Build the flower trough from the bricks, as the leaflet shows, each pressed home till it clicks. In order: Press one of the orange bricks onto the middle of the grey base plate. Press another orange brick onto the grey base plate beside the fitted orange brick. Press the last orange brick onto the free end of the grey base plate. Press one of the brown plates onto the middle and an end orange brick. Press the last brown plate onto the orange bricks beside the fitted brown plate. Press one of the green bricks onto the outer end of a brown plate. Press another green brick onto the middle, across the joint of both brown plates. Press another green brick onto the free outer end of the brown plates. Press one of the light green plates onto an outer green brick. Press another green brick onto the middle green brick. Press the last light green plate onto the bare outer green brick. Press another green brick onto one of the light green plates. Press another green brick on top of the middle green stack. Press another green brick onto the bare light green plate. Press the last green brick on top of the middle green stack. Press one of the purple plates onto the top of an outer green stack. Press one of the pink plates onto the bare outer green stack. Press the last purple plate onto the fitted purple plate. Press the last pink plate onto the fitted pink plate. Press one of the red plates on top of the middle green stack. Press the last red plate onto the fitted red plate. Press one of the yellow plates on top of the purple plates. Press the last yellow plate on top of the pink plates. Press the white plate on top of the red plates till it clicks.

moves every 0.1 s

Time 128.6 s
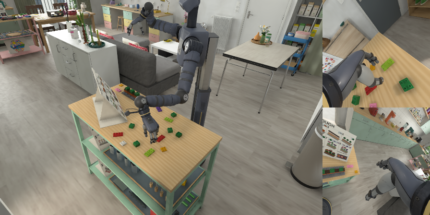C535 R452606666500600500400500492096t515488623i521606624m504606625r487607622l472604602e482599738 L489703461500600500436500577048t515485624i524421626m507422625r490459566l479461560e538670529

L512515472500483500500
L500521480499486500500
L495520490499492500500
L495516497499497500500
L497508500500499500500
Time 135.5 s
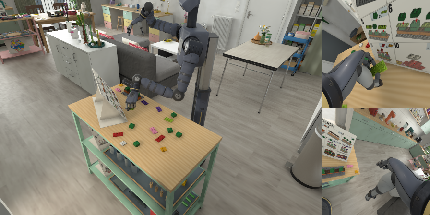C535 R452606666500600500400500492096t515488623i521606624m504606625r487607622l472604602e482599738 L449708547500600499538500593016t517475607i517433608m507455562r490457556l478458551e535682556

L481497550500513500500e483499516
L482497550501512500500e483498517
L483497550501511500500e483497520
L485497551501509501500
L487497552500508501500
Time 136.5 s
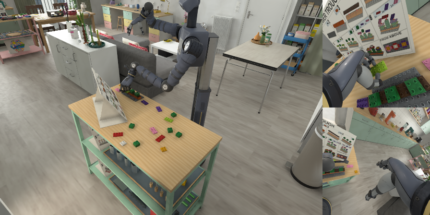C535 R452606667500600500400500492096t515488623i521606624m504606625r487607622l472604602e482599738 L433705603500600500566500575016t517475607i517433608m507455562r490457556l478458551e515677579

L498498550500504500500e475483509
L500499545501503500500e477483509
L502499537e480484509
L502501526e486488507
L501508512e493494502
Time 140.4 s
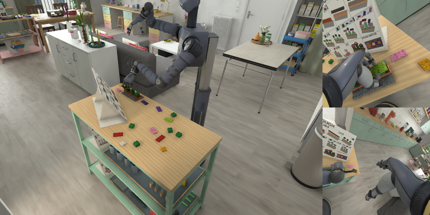C535 R452606666500600500400500492096t515488623i521606624m504606625r487607622l472604602e482599738 L433709626492599511568498574016t516476607i517433608m507455562r490457556l478458551e506670577

L500491500t499504500i499495500
L500490500t500502500m500501504r500502502l500501501
L500493500m500501506r500502506l501502505
Lt501499499m500500506r500500505l500501503
Lm500500506r500500503l501501505
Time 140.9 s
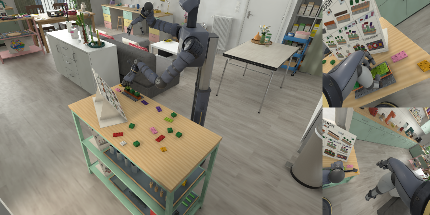C535 R452606666500600500400500492096t515488623i521606624m504606625r487607622l472604602e482599738 L433706626492599511568498574022t516479607i517428608m507456568r490459561l478460555e505670577

Lm500500505r500500502l501501504
Lt501496500i501505499m500501505r500501505l501501504
L500499500t501495500
Li501505500
Li500505500
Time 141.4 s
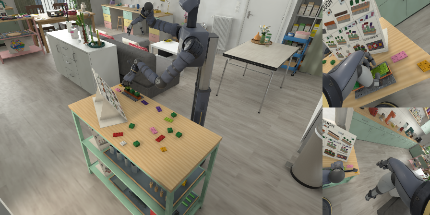C535 R452606666500600500400500492096t515488623i521606624m504606625r487607622l472604602e482599738 L433706626492599511568498574015t517475606i517432607m507457574r490460566l479461559e505670577

Lt500498500i500505500
L500500501t500498500i501505500
L500502501t500497500i501505500
L500504500t500497500i500505500
L500506500t500496500i500505500
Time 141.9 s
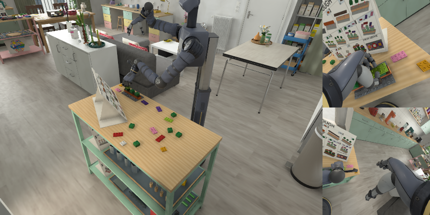C535 R452606666500600500400500492096t515488623i521606624m504606625r487607622l472604602e482599738 L433706626492599511568498574006t517470606i518441608m507457574r490460566l479461559e505670578

L500508500t500496500i500505500
L500510500t500496500i501505500
L501513500t500496500i500504500
L502517499500500499500i500504501
L502520500t500497500
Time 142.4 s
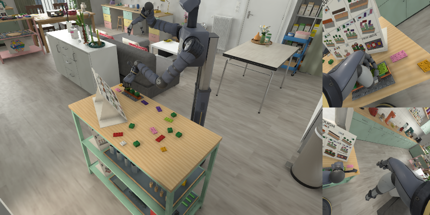C535 R452606666500600500400500492096t515488623i521606624m504606625r487607622l472604602e482599738 L432709626490599511567498574000t518465606i519447606m507457574r490460566l479461559e506670578

L503523500t500497501
L503523501
L504521501t499498502
L503516502t499498502e500500499
L503509502i499496504
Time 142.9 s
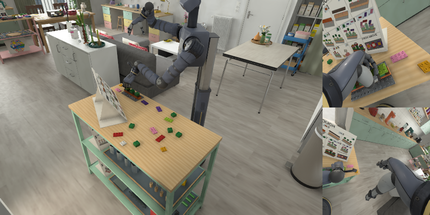C535 R453606666500600500400500492096t515488623i521606624m504606625r487607622l472604602e482599738 L432709625489599512567498574000t518461605i520449605m507457574r490460566l479461559e506670577

L503501502t499498502
L503495502t499497501
L502492501t500501500
L501492500t501496497i501504498m500500498r500500499l500500499
Lt502492495i502509495m500500497r500500497l500500497
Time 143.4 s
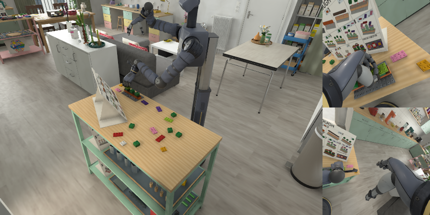C535 R452606667500600500400500492096t515488623i521606624m504606625r487607622l472604602e482599738 L433707626492599511568497574000t518459606i519446608m507457574r490460566l479461559e505670577

Lt501490494i502510494m500500497
Lm500500497r500500497l501500497
Lm500500497r500500497l501499498
R500502500 L500499500t502491495l500500498
R500508497500498500500e503500504 L500495500t501498499i501502497m499500500r500499500l501500500
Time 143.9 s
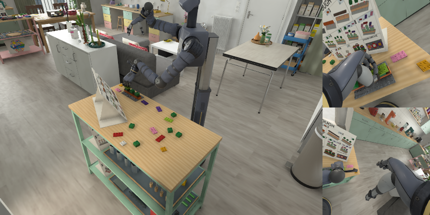C535 R452606666500600500400500492096t515488623i521606624m504606625r487607622l472604602e482599738 L432706626492599511568497574000t517458605i519447607m507456569r490460561l479460555e505669577

R499516493500495500500e506498507 L500491498499501499500t500511501i499489500m500500502r500500502l500500502
R500524488500491500500e507500509 L501486490498503499500t498521501i497479500m500501504l500500503
R503530485500488500500e506503507 L501483479498507499500t498521501i497480501r500500502l500500503
R505526488500490500500e504509506 L503481467497512500500t499513501m500500503r500500502l500500502
R506518493500494500500e503508504 L505479458497516500500t500505500r500500502l500500502
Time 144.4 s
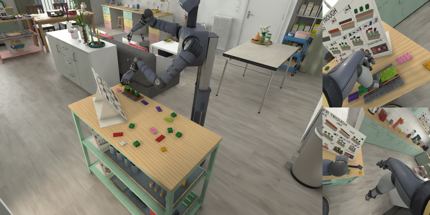C535 R452618662500600500402500478096t515488623i521606624m504606625r487607622l472604602e485600741 L433700620494599509573499568021t516478606i517427607m507457573r490460564l479460558e504668568

R504508497e502506504 L507477455498517500500r500500502
L509476457498517500500l500501501
R500500500 L511475459497518499500
L510475459497518499500
L507475458498517500500e514481451
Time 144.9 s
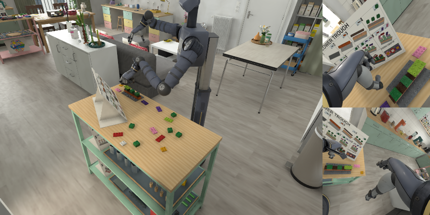C535 R453621660500600500403500475096t515488623i521606624m504606625r487607622l472604602e485602742 L439685594496600505592502538025t516481606i516425607m507457574r490460566l479461560e511663541

L504477457498517499500e515477452
L498480455498518499500
L493485455498517499500
L490490460499515499500
L490495467499512499500
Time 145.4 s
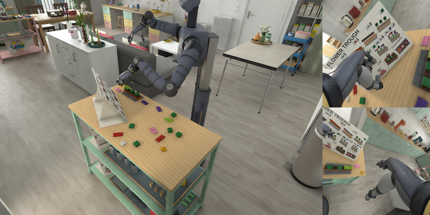C535 R453621660500600500403500475096t515488623i521606624m504606625r487607622l472604602e485602742 L438676571499600502600501508025t516481606i516425607m507457574r490460566l478461560e520651519

L492500477498508499500
L495504486
L498504493499501500500
hold
hold
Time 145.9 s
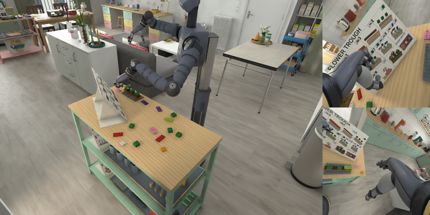C535 R453621660500600500403500475096t515488623i521606624m504606625r487607622l472604602e485602742 L436677563500600500600500500025t516481606i516425607m507457574r490460566l478461560e522648515

hold
hold
hold
L500500501
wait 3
B500500503
B500500511
B500500523
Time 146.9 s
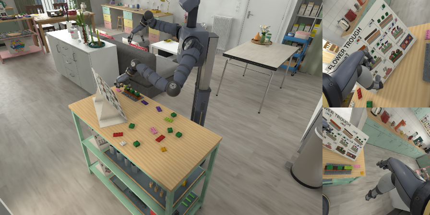C535 R453621659500600500404500474096t515488623i521606624m504606625r487607622l472604602e484602741 L436677562500600500600500501025t516481606i516425607m507457574r490460566l478461560e523648515

R500500499500499500500 B500500536
L501500498 B500500547
B500500556
R501500498 L501500498 B500500564
B500500570
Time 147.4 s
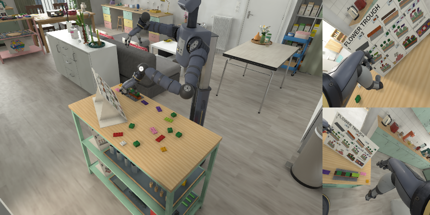C535 R450621637500600500410500456096t515488623i521606624m504606625r487607622l472604602e466602724 L452677539500600500598500519025t516481606i516425607m507457574r490460566l478461560e546648508

B500500575
B500500577
B500500578
L501500500 B500500577
R500499500 B500500573
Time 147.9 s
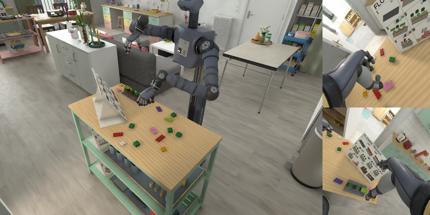C535 R455621603500600500427500432096t515488623i521606624m504606625r487607622l472604602e445602690 L484677509500600500588500547025t516481606i516425607m507457574r490460566l478461560e583648507

B500500567
B500500560
L499499501 B500500552
B500500541
R500500502 B500500529
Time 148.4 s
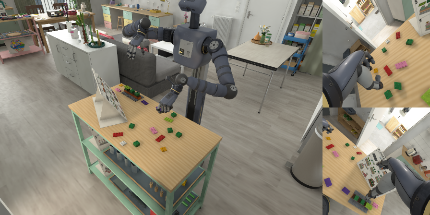C535 R464621579500600500443500418096t515488623i521606624m504606625r487607622l472604602e436602662 L513677493500600500577500564025t516481606i516425607m507457574r490460566l478461560e610648512

R499500502 L499500501 B500500517
B498500507
R499500502 L498500502 B488500501
R500500502 B472500499
B460500500
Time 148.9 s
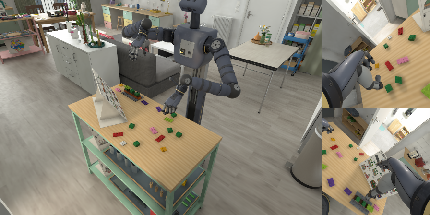C535 R468622578501600501445501416096t515488623i521606624m504606625r487607622l472604602e439602662 L519678495501600501575499567025t516481606i516425607m507457574r490460566l478461560e617648518

B456500500
B461500500
B474500500
hold
hold
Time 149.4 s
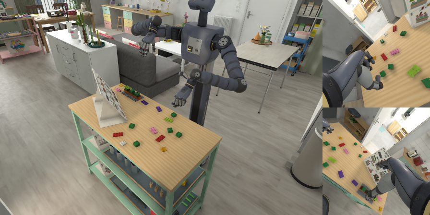C535 R482620593499600499445499416096t515488623i521606624m504606625r487607622l472604602e450602674 L533676509500600499574501567025t516481606i516425607m507457574r490460566l478461560e628648530

hold
hold
hold
hold
hold
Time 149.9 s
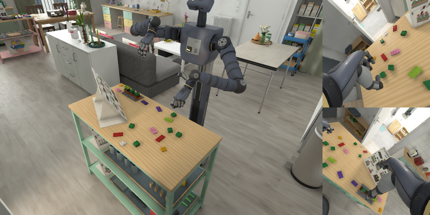C535 R481621592500600500445500416096t515488623i521606624m504606625r487607622l472604602e450602674 L532676508500600500575500567025t516481606i516425607m507457574r490460566l478461560e628648529

hold
hold
hold
R506505498500499500500
R510514493500497500500
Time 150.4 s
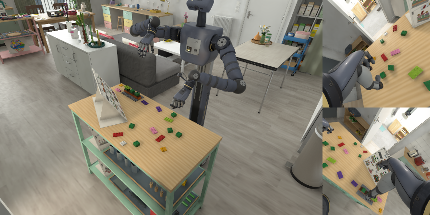C535 R481622591500600500446500416096t515488623i521606624m504606625r487607622l472604602e450602673 L531677508500600500574500567025t516481606i516425607m507457574r490460566l478461560e628648529

R513525486500492500500
R516533481500487500500
R520538477500484500500
R524540476499482500500
R526541475499481500500
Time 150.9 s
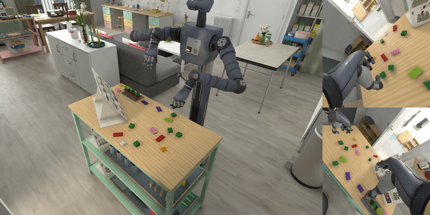C535 R489637582500600501464501407096t515488623i521606624m504606625r487607622l472604602e450612666 L531677508500600500574500567025t516481606i516425607m507457574r490460566l478461560e628648529

R525541474500481500500
R524541473500481500500e506522481
R525541473499481499500e508520480
R525540473499481499500
R525541474499481500500
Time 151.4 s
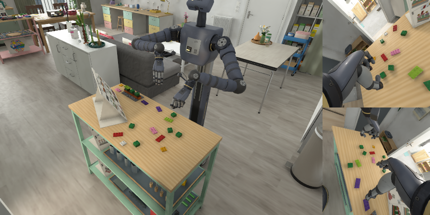C535 R505662567500600501503501400096t515488623i521606624m504606625r487607622l472604602e455624654 L531677508500600500574500567025t516481606i516425607m507457574r490460566l478461560e628649529

R525541474499481500500
R525542475499481500500
R525542475499481500500
R524543476499481500500
R523544478499481500500
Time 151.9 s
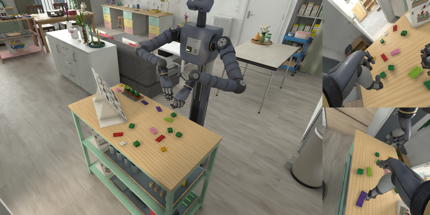C535 R519685553500600500538500407096t515488623i521606624m504606625r487607622l472604602e463636641 L531677508500600500574500567025t516481606i516425607m507457574r490460566l478461560e628648529

R523544480500481500500
R520541483500483500500e520513478
R516536486499486499500e518511482
R510527490499492499500
R506517495499497500500
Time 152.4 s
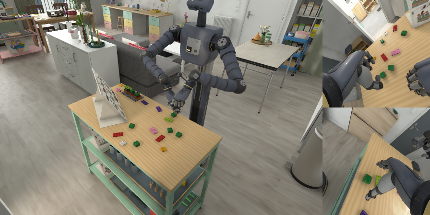C535 R528705545500600500562500421096t515488623i521606624m504606625r487607622l472604602e474643631 L532677508500600500574500567025t516481606i516425607m507457574r490460566l478461560e628648529

R503508499
hold
hold
hold
hold
Ri501500500r500492501l500499501
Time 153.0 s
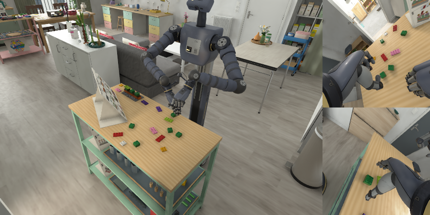C535 R529707545500600500562500422096t515488623i521606624m504606625r487606622l472604602e475644631 L531677508500600500574500567025t516481606i516425607m507457574r490460566l478461560e628648529

Ri502500500m501500500r500462496l502480507
R500500500i502500500m502500500r502438471l505448498
Rr502448450l507438471
Rr503476452l505461452
Rl502488463
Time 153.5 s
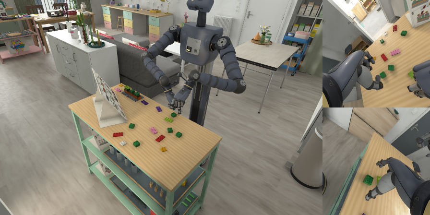C535 R529707545500600500562500422096t515488623i523606624m506606625r490540571l479538569e475644631 L531677508500600500574500567025t516481606i516425607m507457574r490460566l478461560e628648529

Rl500501484
Rr500500498
R500501500t500508501i500489501m500492500l500500498
R500503500t500512501i500485501m500488500
R500507501t500513501i501487500m500488500
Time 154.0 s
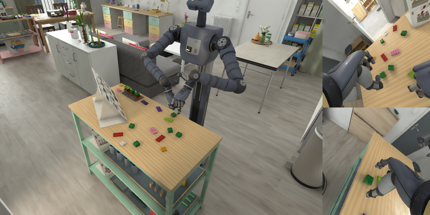C535 R529708545500600500562500422082t515497624i523592625m506597625r490540566l478539560e475644631 L531677508500600500574500567025t516481606i516425607m507457574r490460566l478461560e628648529

R501512501t500512500i501489500m500488500
R501517501t500513500i500488500m500488500
R500519501t500512500i500495500m500488500
R499516501t500505500i500495500m500495500
R500512500t500503500i500497500m500495500
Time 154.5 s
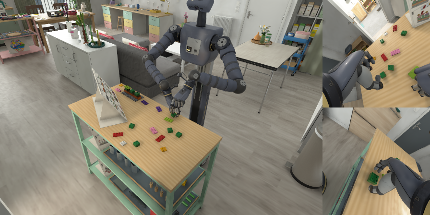C535 R529716545500600500562500422053t515513624i524581625m506581625r490540566l478539560e477648631 L531677508500600500574500567025t516481606i516425607m507457574r490460566l479461560e628648529

R500507500i500498500m500498500
R500503501501500500500t501515498i499493499m500492498r500500498l501501498
Rt500503500i500498500m500498500r500500499l501501499
R500499500t500498500i500501500m501501500
Rr500500501l500500501
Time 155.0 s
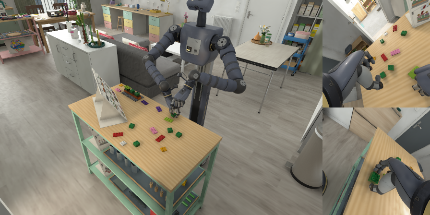C535 R529718545500600501562500422046t515517624i524578625m506578625r490540565l479539559e478649631 L531677508500600500574500567025t516481606i516425607m507457574r490460566l478461560e628648529

Rt500497500
Rt500504500i500496500m500496500
Rt500505500
Rt500505500i500495500m500496500
Rt500504500i500495500m500496500
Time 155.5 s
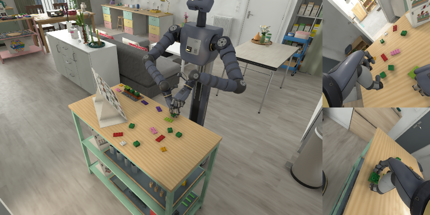C535 R529717545500600501562500422038t515520624i524573625m507574625r490540566l479539560e478649631 L531677508500600500574500567025t516481606i516425607m507457574r490460566l478461560e628648529

Rt500504500i500495500m500496500
Ri500496500m500496500
Rt500504500i500496500m500496500
Rt500504500i500496500m500496500
Rt500501500i500498500m500496500
Rt500503500m500499500
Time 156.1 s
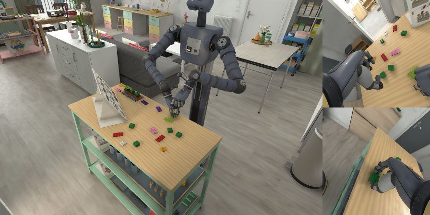C535 R529717545500600501562500422029t515523625i524568626m507568625r490540566l479539560e478649631 L531677508500600500574500567025t516481606i516425607m507457574r490460566l478461560e628648529

Rt501513497i499494498m499495498r500500498l500500498
Rt502522493i499490497m499492496r500500497
Rt502524492i499489497m499490496r500500497l501500497
R500499500t502524492i499487496m500489496r500500497
R499492501t502523493r500500497l501501498
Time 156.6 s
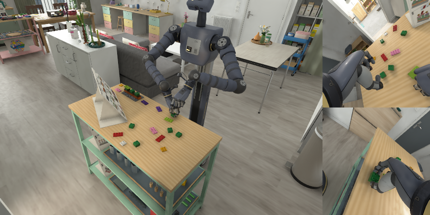C535 R529717545500600501562500422026t516526624i524567625m506568625r490540563l479539557e478649631 L531677508500600500574500567025t516481606i516425607m507457574r490460566l478461560e628648529

R497485503r500500497l500500498
R487485512499505500500i498488497r500500497l500500498
R476489522500510500500
R469492529500514500500r500501497l500501498
R466493531500517500500e478497540
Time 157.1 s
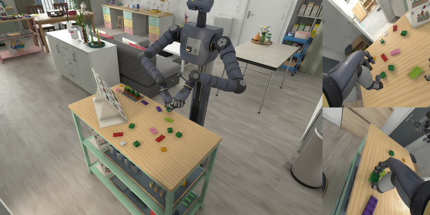C535 R518711555500600500548500413026t515526624i524567625m507567625r490541558l479540553e469647641 L531677508500600500575500567025t516481606i516425607m507457574r490460566l479461560e628648529

R465493531500519500500e481497541
R465492530500519500500r499501499l500501498
R465493529501519500500
R464492529501519500500
R462491527500518500500r500501499
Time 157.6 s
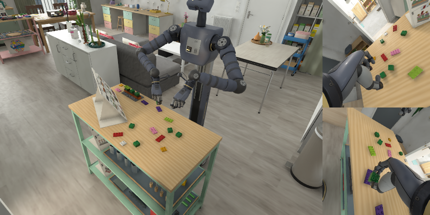C535 R498706570500600500514500401026t515526624i524567625m507567625r490542557l478541551e461646664 L531677508500600500574500567025t516481606i516425607m507457574r490460566l478461560e628648529

R461490525500518500500
R461490525501519500500
R461489525501519500500e495489531
R462491527500518501500e496488531
R463493529500518501500e498488532
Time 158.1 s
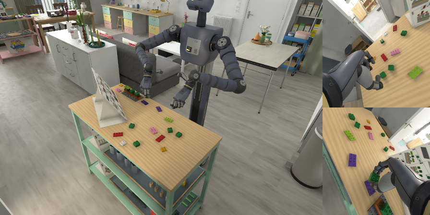C535 R477701584500600500480500402026t515526624i524567625m507567625r490542556l478541551e458641683 L531677508500600500574500567025t516481606i516425607m507457574r490460566l479461560e628648529

R464495532500519500500
R464496533500519500500
R465497534501519500500
R465497534501519500500
R465498534500518500500
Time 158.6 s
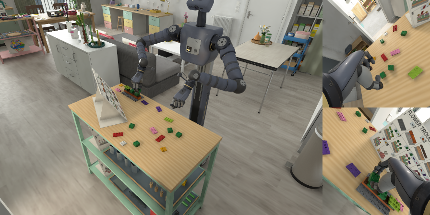C535 R459699600500600500449500414026t515526624i524567625m507567625r490542556l478541551e459635700 L531677508500600500574500567025t516481606i516425607m507457574r490460566l478461560e628648529

R466499534500518500500
R469500532500515500500
R474501528500511501500
R485507517
R494511506
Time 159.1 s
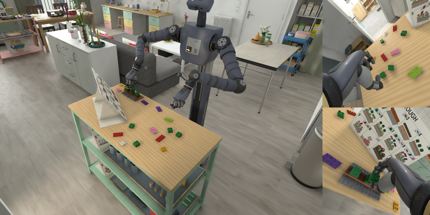C535 R444701615500600500431499428026t515526624i524567625m507567625r490542556l478541551e461629711 L531677508500600500574500567025t516481606i516425607m507457574r490460566l478461560e628648529

R499509500501500500500e498500497
hold
hold
hold
hold
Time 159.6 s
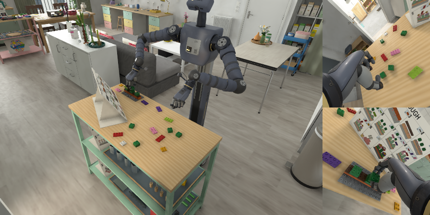C535 R444702615500600500431500428026t515526624i524567625m507567625r490542556l478541551e461629710 L531677508500600500574500567025t516481606i516425607m507457574r490460566l478461560e628649529

hold
R500502501498501499500
R500504501497502498500
R500504502
R500502501
